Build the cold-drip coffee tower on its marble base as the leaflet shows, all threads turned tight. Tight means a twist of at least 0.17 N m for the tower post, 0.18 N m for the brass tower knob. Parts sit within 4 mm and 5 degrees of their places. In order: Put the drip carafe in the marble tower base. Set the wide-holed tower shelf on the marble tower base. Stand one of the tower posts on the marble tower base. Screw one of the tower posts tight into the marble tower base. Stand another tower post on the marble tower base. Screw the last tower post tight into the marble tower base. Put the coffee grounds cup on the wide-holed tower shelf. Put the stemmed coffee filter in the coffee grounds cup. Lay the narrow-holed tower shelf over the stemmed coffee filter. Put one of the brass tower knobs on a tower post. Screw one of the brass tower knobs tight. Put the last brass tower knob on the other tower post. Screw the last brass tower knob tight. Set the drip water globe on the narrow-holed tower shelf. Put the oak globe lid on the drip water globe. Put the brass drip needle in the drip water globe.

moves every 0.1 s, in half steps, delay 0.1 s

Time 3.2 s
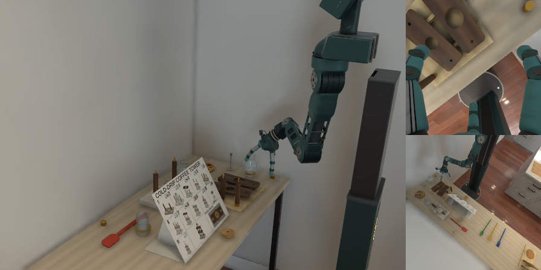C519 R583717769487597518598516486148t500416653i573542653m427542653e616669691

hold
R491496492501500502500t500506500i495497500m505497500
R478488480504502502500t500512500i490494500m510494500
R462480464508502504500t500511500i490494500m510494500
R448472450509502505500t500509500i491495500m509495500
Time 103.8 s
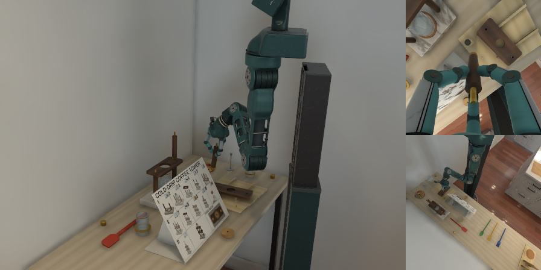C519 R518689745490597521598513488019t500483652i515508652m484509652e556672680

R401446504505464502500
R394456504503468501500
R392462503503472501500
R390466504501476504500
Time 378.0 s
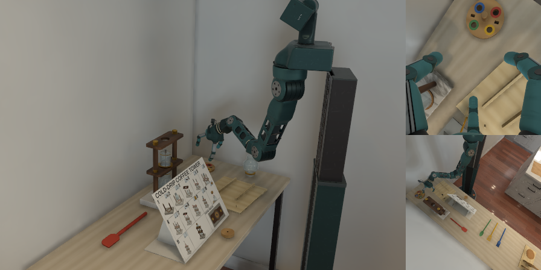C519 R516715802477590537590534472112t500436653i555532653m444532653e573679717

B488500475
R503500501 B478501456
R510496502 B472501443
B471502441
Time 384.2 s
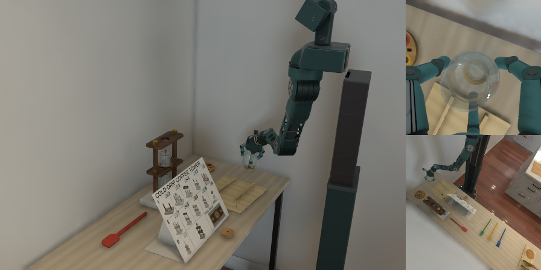C519 R571732823490590541578533447082t500449652i541524652m457525652e598677724

R436422459500486500500
R430424458500484500500
R429428456500484500500
R426430456500482500500
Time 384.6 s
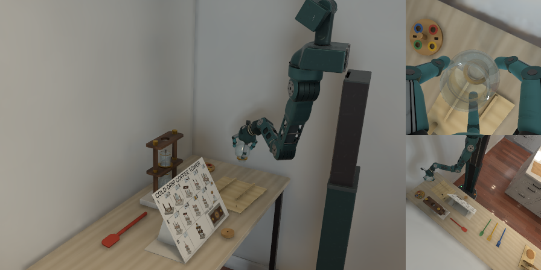C519 R558716815486590540584532456082t500449652i541524652m457525652e595679720

R425434454500482500500
R424434452500482500500
R426436451500484500500
R423436451499484503500
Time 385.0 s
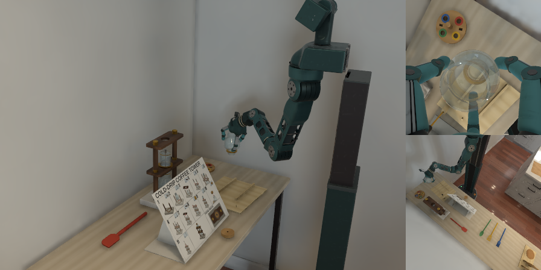C519 R542703805482590539589532466082t500449652i541524652m457525652e590679719

R424438452499484503500
R426436451498482501500
R429434452500482500500
R429430452500484500500
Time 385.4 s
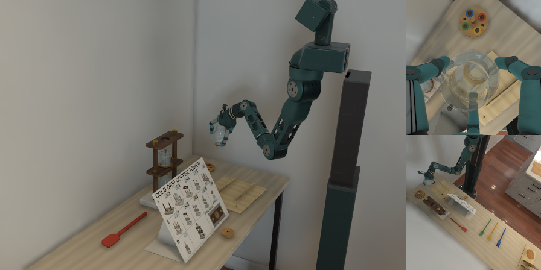C519 R526690795477590536592533477082t500449652i541524652m457525652e583676721

R431428452498484501500
R431426452498484501500
R433428454498484501500
R433428454500484500500
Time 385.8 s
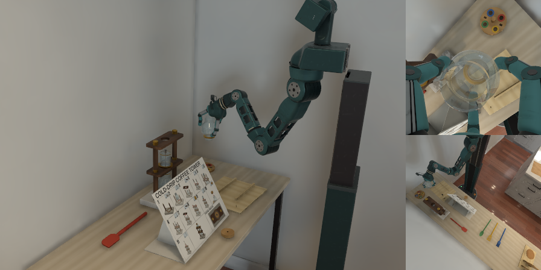C519 R512675785473591533594533487082t500449652i541524652m457525652e573671725

R430430453500484500500
R426432451501484502500i483491496m518488496
R422440449498484501500i483491496m518488496
R419448449498482501500i483492496m518488496
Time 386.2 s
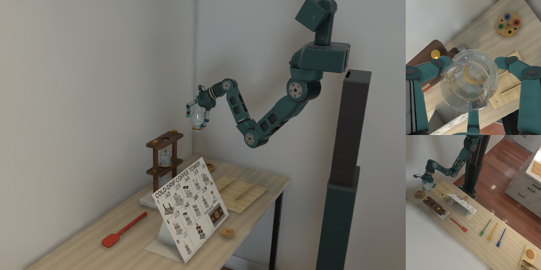C519 R497661775469590530594533498082t500449652i541524652m457525652e561663727

R415460449498482501500i483492496m518488496
R410470450500482500500i483492496m518488496
R409484451500484500500i483492496m518488496
R413498453500486500500i483492496m518488496
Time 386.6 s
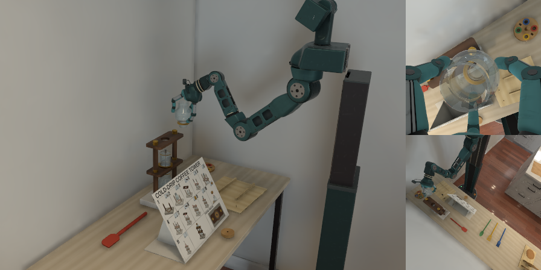C519 R479654764466591525594532510082t500449652i541524652m457525652e549655725

R427516460500488500500i483492496m518488496
R443524469501490502500i483492496m518488496
R466530482i483492497m517488497
R486526493i483492497m517488497
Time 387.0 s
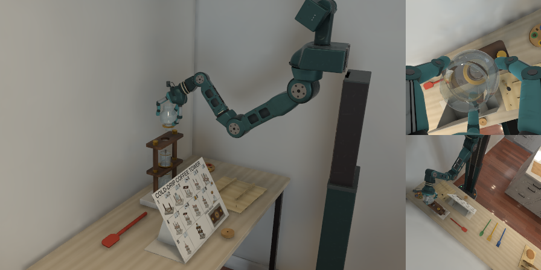C519 R464657757465591522593532517082t500449652i541524652m457525652e545653721

R496516498i483492496m517488496
R500506500i483492496m518488496
Ri483492496m518488496
Ri483492496m518488496
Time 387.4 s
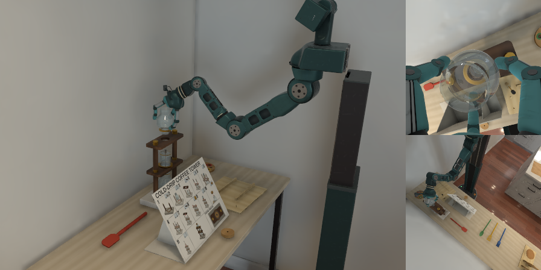C519 R463661756464591522593533517082t500449652i541524652m457525652e545654720

Ri483492496m517488496
Ri483492496m517488496
R502500499i483492496m517488496
R502510499i483492496m517488496
R501520502498498501500i483492496m517488496
R501522502i483492497m517488497
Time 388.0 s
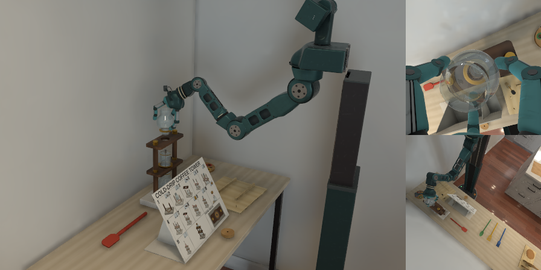C519 R463662756464591522593533517082t500449652i541523652m457525652e546656720

R501518502500500500500i483492497m517488497
R500510500i483492496m517488496
Ri483492496m517487496
Ri483492496m517487496
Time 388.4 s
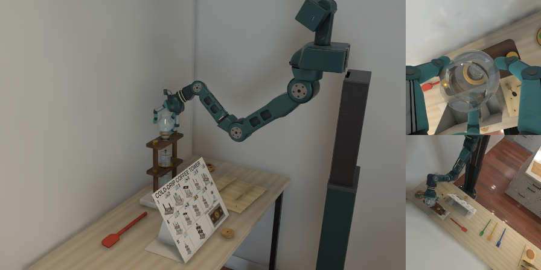C519 R463665757464591522593533517082t500449652i541524652m457525652e547657720

R502498499i483492496m517487496
Ri483492496m517487496
Ri483493496m517487496
Ri483493496m517487496
R500504500i483493496m517487496
R499510498i483493497m517487497
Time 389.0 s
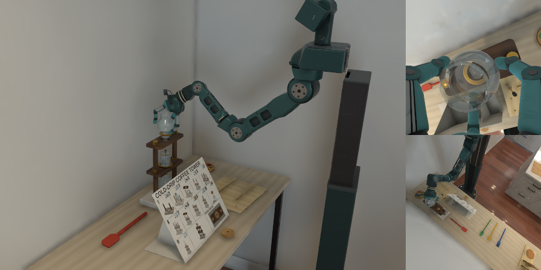C519 R463666757464591522593533518082t500449652i541524652m457525652e547657720

R499514498i483493497m517487497
R500514500i483493497m518487497
R502514499i483493496m518487496
R502514499i483493496m518487496
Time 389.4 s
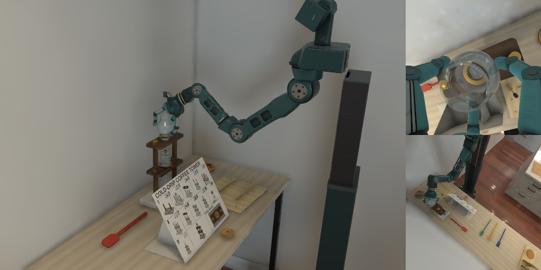C519 R463669756464591522593533518082t500449652i541524652m457525652e548658719

R502514499i483493496m518487496
R500514500i483493497m518487496
R500508500i483493497m518487496
Ri483493497m518487496
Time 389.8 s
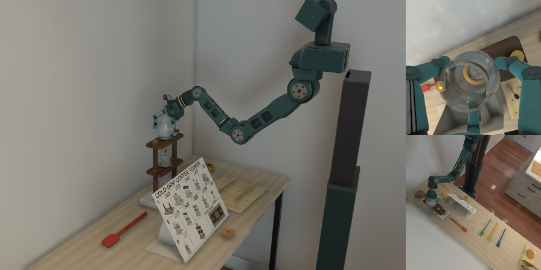C519 R463672756464591522593533518082t500449652i541524652m457525652e549659719

Ri483493497m518487496
Ri483493497m518487496
Rt500510499i487495498m513490498
Rt500503500i496498500m505497500
Rt500499500i501500500m499500500
R500502500t500499500m499501500
Rt500498500i501501500m499501500
Rt500498500i502501500m498501500
Rt500495500i506504500m495503500
Rt500493500i509505500m494504500
Rt500496500i507504500
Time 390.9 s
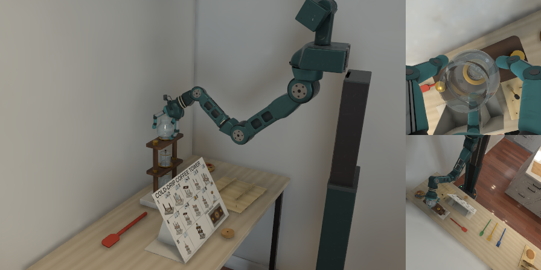C519 R463672756464591522593533518093t500444652i546527652m452528653e549659719

hold
R500494500
R500476500
R500452500
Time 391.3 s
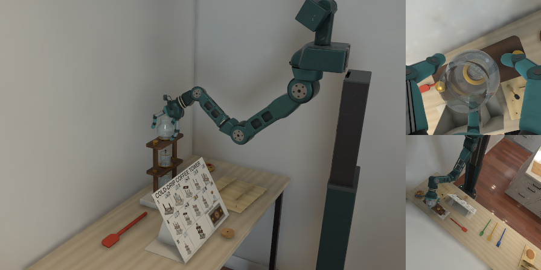C519 R463671756464591522593533518102t500441652i551530652m449529653e549659719

R500430500
R502420499t500504500i497498500m502499500
R505422494500498500500t500509500i492496500m507496500
R513436487501494497500t500512500i489494500m510494500
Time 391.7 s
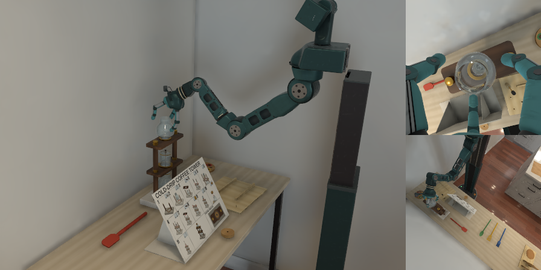C519 R463657756464591522593533518099t500443652i550529652m450529653e544652722

R531454464502488496500t500501500i498499500m502499500
R552470441505480497500t500506499i492495499m508495499
R568492425507474496500t500503500i497498500m503498500
R571510420507470496500t500504500i495497500m505497500
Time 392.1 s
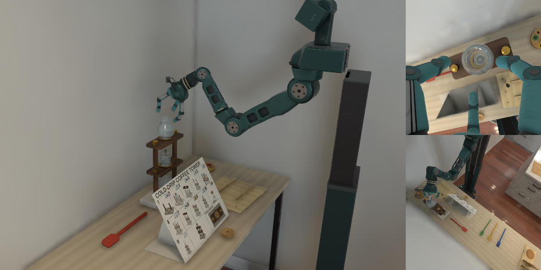C519 R471648748463591521591531528080t500451652i541524652m458524652e545654720

R571526420505470494500t500509499i489493498m511493498
R570538421505468494500t500501500i501500500m501500500
R568550425504468492500t500498500
R565560429504470492500
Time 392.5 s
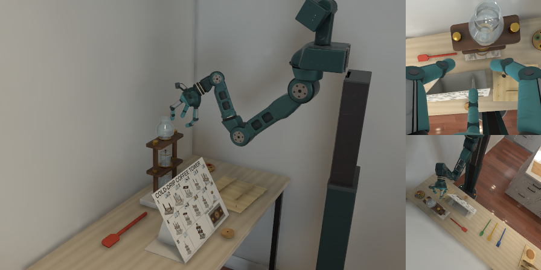C519 R485654731462591517583526549068t500457652i536521652m464521652e553664714

R563566433506470491500m497502500
R561570437504470492500
R558574439504472492500
R557578442504472495500
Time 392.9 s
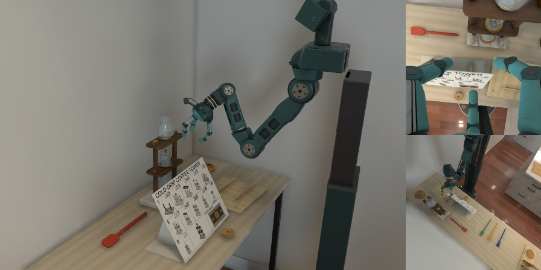C519 R498667718463592513572520566076t500454652i540523652m460523652e565675706

R556580443504472495500
R552580445504472495500
R551580446504470492500
R551582446503470493500
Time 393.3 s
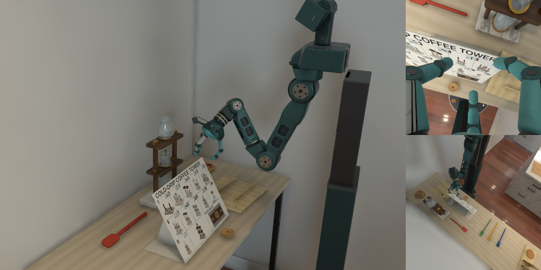C519 R509684706464593509558515580076t500454652i540523652m460523652e583683696

R551584446503470493500
R549584447503470493500
R546584447503470491500
R545586448502470489500
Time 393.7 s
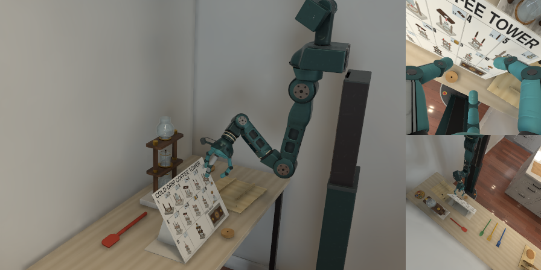C519 R520701695467594504540510591076t500454652i540523652m460523652e599685689

R540588449502470484500
R536588449501468480500
R530586451503468479500
R528586452503470476500
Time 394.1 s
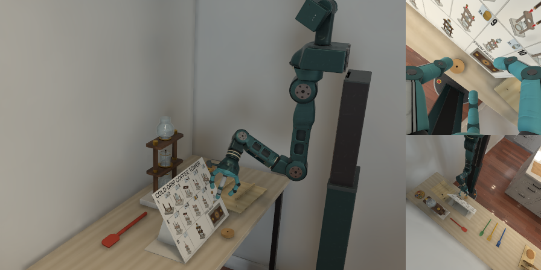C519 R528719684478598500520505598076t500454652i540523652m460523652e605685687

R525586454503472476500
R520584458501474477500
R516578467502478482500
R512566475503484486500
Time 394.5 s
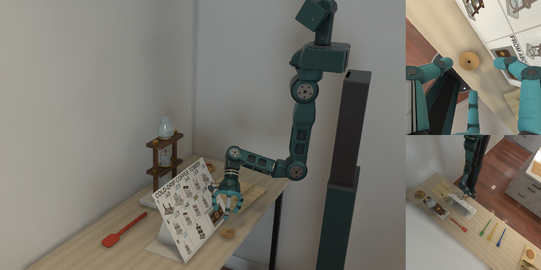C519 R533737675495600499501501600076t500454652i540523652m460523652e602686688

R507552486502492492500
R503536493499496496500
R502518499
R500506500
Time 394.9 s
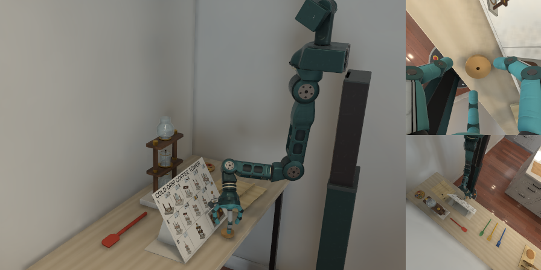C519 R535747672501600500495500600076t500454652i540523652m460523652e600685688

hold
hold
R502514511501504502500
R503528519501508502500t500502500i498499500m502499500
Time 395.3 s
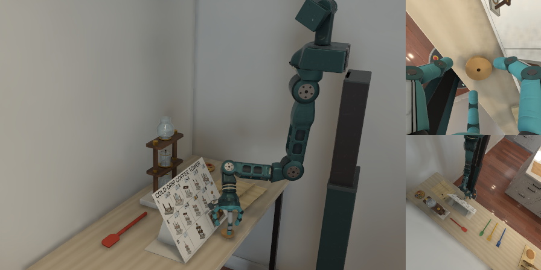C519 R535748672500600500495500600076t500454652i540523652m460523652e600685688

R505536521498508501500t500503500i497498500m504498500
R500536514t500507499i492495499m508495499
R500532507500502500500t500501500i499499500m501499500
R499524503t500500501
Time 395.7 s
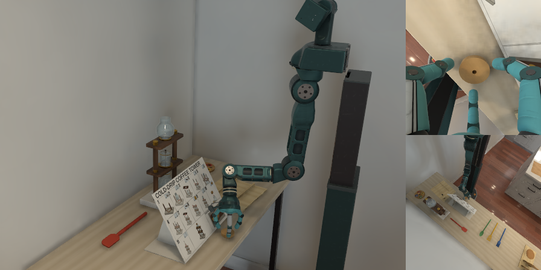C519 R536755676500600499499501600066t500458652i535520652m465520652e600685688

R502514499t500498501
hold
R500500500
Rt500503500i498499500m502499500
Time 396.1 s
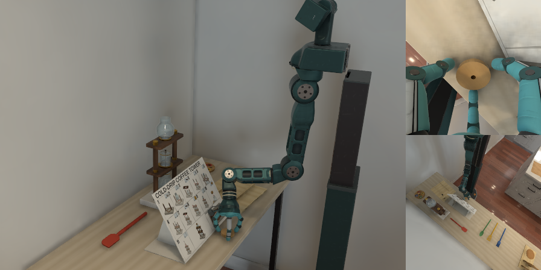C519 R536757676500600500500500600070t500457653i537521652m463522652e600685688

Rt500505500i496498500m504498500
Rt500505500
Rt500505500i496498500m504498500
Rt500505500i496498500m504498500
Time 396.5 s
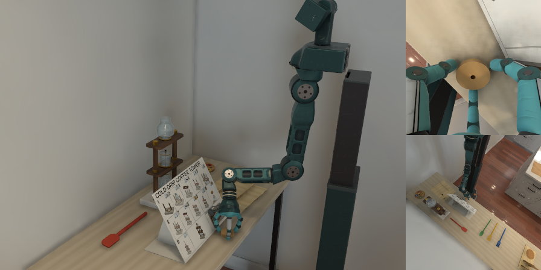C519 R536757676500600500500500600061t500462653i534519652m466519652e600685688

Rt500505500i496498500m504498500
Rt500505500i496498500m504498500
Rt500505500i496498501m504498501
Rt500502499i498499500m502499500
Rt500506498i493496498m507496498
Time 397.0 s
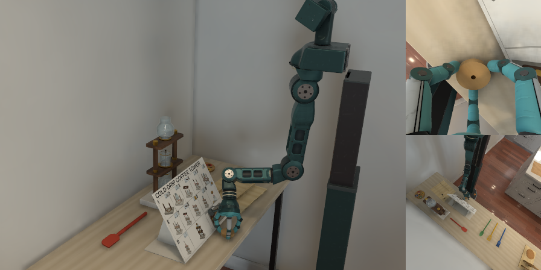C519 R536757676500600500500500600053t500467653i531518653m470518653e600685688

Rt500510496i487493495m512493495
Rt500512496i486492495m514492495
hold
hold
R500478500
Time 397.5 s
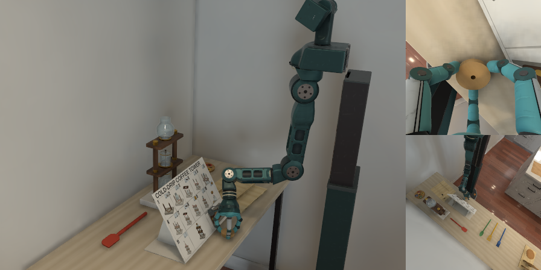C519 R536757676500600500500500600050t500467652i529517652m471517652e600685688

R499454503499502503500
R493430512500508507500
R486416522498514511500
R478404532497522517500
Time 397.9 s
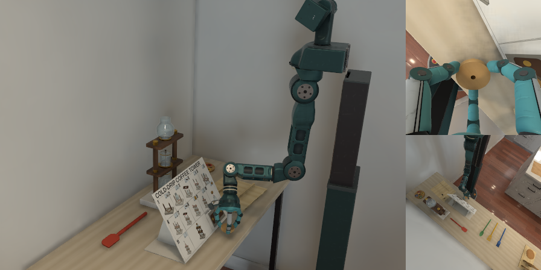C519 R535747677496600500503500600050t500467652i529517652m471517652e603686688

R475402538496526519500
R472402543497528521500
R470404545497528521500
R465404545499530520500
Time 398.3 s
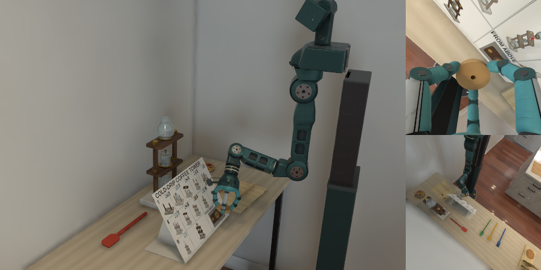C519 R529727685482598499521505598050t500467652i529517652m471517652e605685687

R464406546499530520500
R460408549498530518500
R459410550497530517500
R454412550496530512500
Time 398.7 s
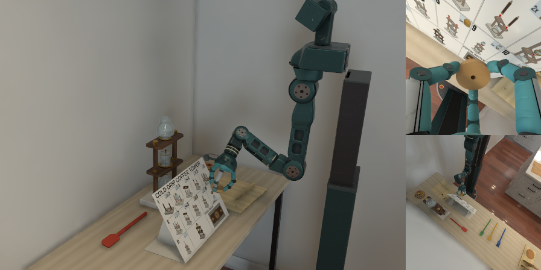C519 R521707695469595502540511591050t500467652i529517652m471517652e599685689

R452414550497530509500
R447414550496530508500
R447416550496530505500
R445416551495528503500
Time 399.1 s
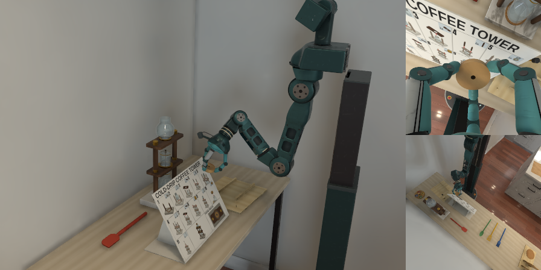C519 R511689706464593507558517580050t500468652i529517652m471517652e583683697

R444416550494528502500
R446416549492528503500
R446416549492530503500
R446416549493528500500
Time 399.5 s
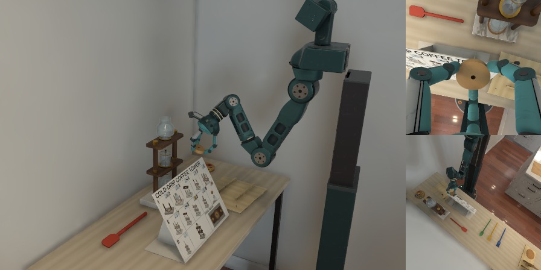C519 R499672716464593509572522566050t500468652i529517652m471517652e565674707

R444414550493528500500
R444416553492528498500
R445420554493528497500
R442424556493526493500
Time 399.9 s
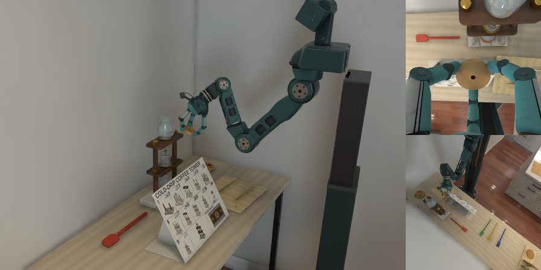C519 R488654727467594511584524548050t500468652i529517652m471517652e549660716

R439428560492526491500
R437434567488526486500
R436446573488526482500
R438464573488522479500
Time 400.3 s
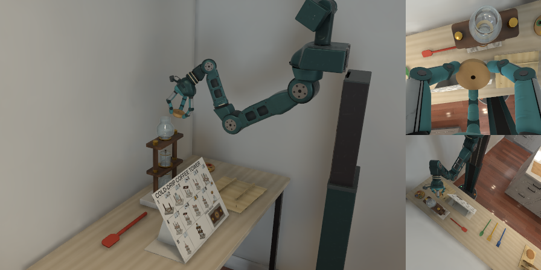C519 R476640740478597508594519530050t500468652i529517652m471517652e536639724

R442480571490518478500
R451500563490514478500
R460516551492512481500
R475528534494508487500
